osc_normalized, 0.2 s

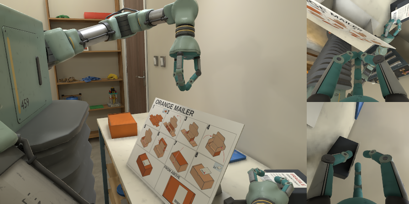R 683 24 83, 65 76 -9, 17 -3 98, 31, tips 0 -24 147, 20 12 147, -20 12 146. L 479 171 346, -8 -24 -97, 99 -16 -4, 0, tips 0 7 146, 6 -4 147, -7 -4 147. Base. Camera 270 -461 451, 17 96 -23, 98 -18 -2

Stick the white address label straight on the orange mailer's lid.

[0.004, 0.034, -0.007, 0.000, 0.000, 0.000, 0.55, 0.000, 0.000, 0.000, 0.000, 0.000, 0.000, 0.000, 0.000, 0.000, 0.000, 0.000, 0.000, 0.000, 0.000, 0.000, 1.00, 0.000, 0.000, 0.000, 0.000, 0.000, 0.000, 0.000, 0.000, 0.000, 0.000, 0.000, 0.000]
